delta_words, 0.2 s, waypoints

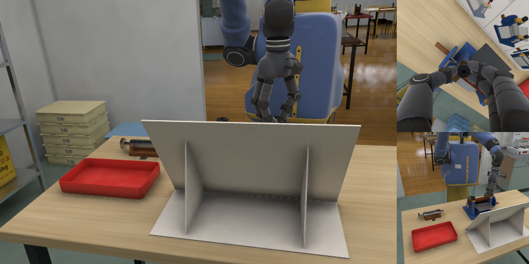R 194 314 853, 0 100 -1, -92 0 -40, 20, tips 0 -23 176, 15 20 178, -15 20 178. Camera 492, -3 38 93, 100 7 0

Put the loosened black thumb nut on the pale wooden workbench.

R up 3 away 1 ccw 14 close 15t500517493i500487495m500485495
